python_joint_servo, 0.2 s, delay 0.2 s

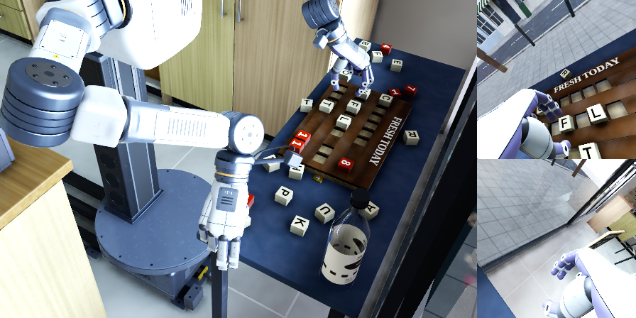R joints 106 54 -126 113 -120 89 -47, 505 -357 851, 1 0 -100, 34 -94 1, 42, tips 15 18 124, 24 75 126, 6 75 125, -10 41 66, -21 39 60. L joints 76 62 -93 126 38 -78 88, 495 246 847, 0 -1 -100, -97 -26 0, 42, tips 15 -18 124, 24 -75 125, 6 -75 125, -10 -41 66, -21 -38 59. Torso joints 636. Base. Camera 767 -810 1588, -35 63 -69, 86 51 3
right.servo_j([1.843, 0.950, -2.207, 1.977, -2.098, 1.554, -0.813])
right.gripper.move(0.042)
right.move_thumb(0.015, 0.018, 0.124)
right.move_index(0.024, 0.075, 0.126)
right.move_middle(0.006, 0.075, 0.125)
right.move_ring(-0.010, 0.041, 0.066)
right.move_little(-0.021, 0.039, 0.060)
left.servo_j([1.327, 1.078, -1.620, 2.207, 0.669, -1.358, 1.534])
left.gripper.move(0.042)
left.move_thumb(0.015, -0.018, 0.124)
left.move_index(0.024, -0.075, 0.125)
left.move_middle(0.006, -0.075, 0.125)
left.move_ring(-0.010, -0.041, 0.066)
left.move_little(-0.021, -0.038, 0.059)
torso.move(0.636)
base.move(0.000, 0.000, 0.000)

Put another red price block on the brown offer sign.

right.servo_j([1.843, 0.949, -2.207, 1.975, -2.098, 1.554, -0.814])
right.move_middle(0.006, 0.076, 0.125)
left.servo_j([1.320, 1.191, -1.594, 2.158, 0.704, -1.287, 1.460])
left.move_ring(-0.010, -0.041, 0.065)
left.move_little(-0.021, -0.039, 0.059)
